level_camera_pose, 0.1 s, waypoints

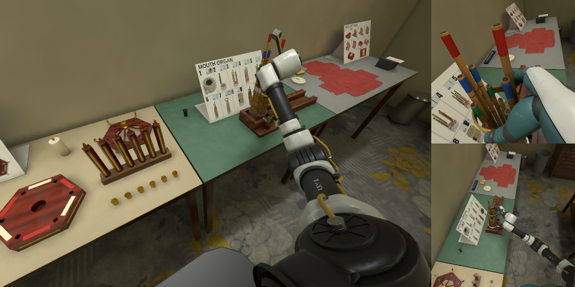R 240 330 743, -36 64 68, 85 -7 52, 81, tips 15 -1 125, 23 93 127, 6 98 125, -10 43 56, -22 42 51. Base. Head -32 44. Camera 624, 2 73 68, 100 -2 0
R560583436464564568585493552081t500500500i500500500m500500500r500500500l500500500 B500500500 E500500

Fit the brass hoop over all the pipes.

R560597436463565567585494553068t500511501m501491500r500499500 E500497
